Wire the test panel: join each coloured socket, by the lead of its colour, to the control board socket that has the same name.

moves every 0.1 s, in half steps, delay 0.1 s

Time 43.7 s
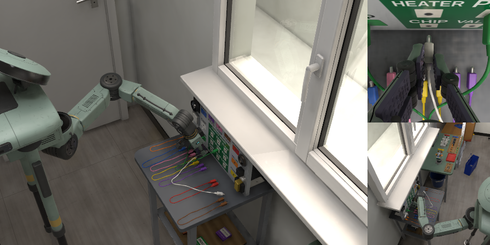C542 R520881630534592518547500412011e422817665

R512500507
R509500505
R507500504
R506502502
R506500502503500497500
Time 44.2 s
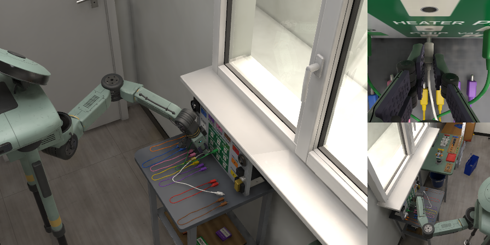C542 R522881631533593518547500412011e423818664

R506498502506500487500
R504496501511500478500e481496510
R502494501513502472500
R502494501514502473500
R500496500514500473500
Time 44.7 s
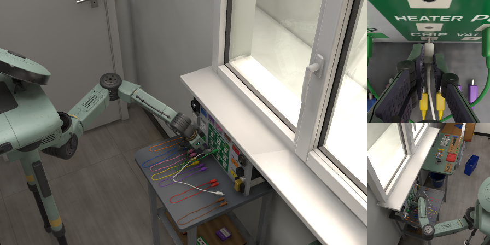C542 R523881631544587524547500412011e421818666

R503496500514500473500e486506507
R506498499508500481500
R510498503
R515500507
R519500508
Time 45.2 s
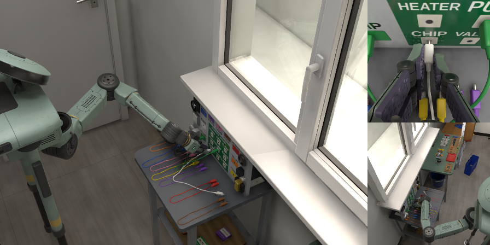C542 R522882631556576531548500412011e418820667

R521502509
R522502511
hold
hold
R512502505
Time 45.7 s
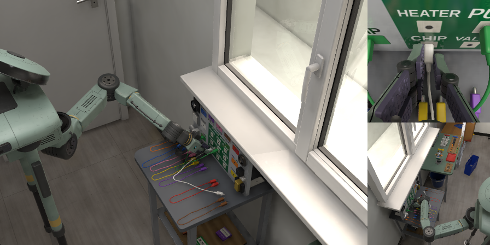C542 R523882632556577531548500412011e418820667

R507502504
R504500501
R500500500
hold
hold
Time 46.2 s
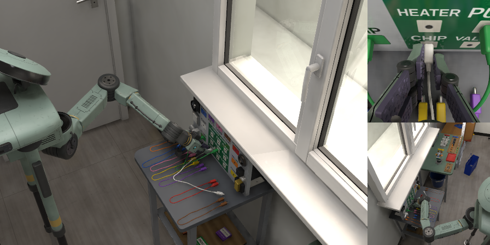C542 R523882632557576531548500412011e418820667

R501500498501502498513
hold
hold
hold
hold
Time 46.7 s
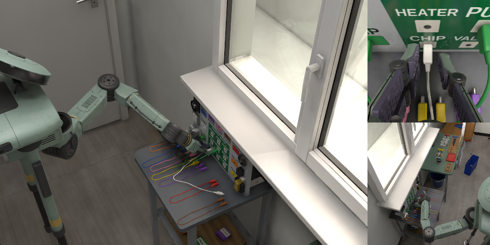C542 R524882632558575531547500412024e418821667

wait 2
R481476492499502502500e490476502
R463452479497504503500
R449430468496514507500
R446428458494526513500
R455432442494530516500e475446502
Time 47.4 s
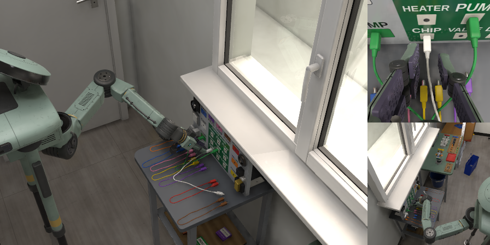C542 R517874628557577527543500410024e413815669

R467440424496532517500
R492460406496532517500
R515484401496532517500e561488470
R532504399498532519500e580496460
R542514402498532519500e586504452
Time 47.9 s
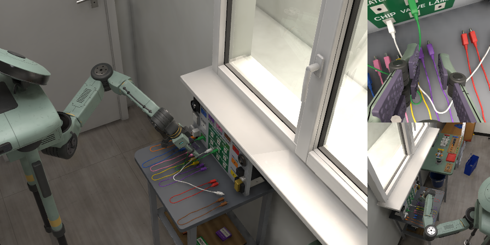C542 R512861608551586509517500401024e417806666

R546522406499532517500e585510448
R547524409499530517500
R543520416500528516500
R535516433501522511500
R519510461501514506500
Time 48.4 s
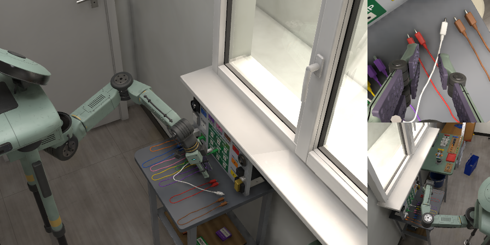C542 R523866584537593496490500401024e439808652

R507504485
hold
hold
R511530499500506500495e505512497
R524560499500512500500e514530493
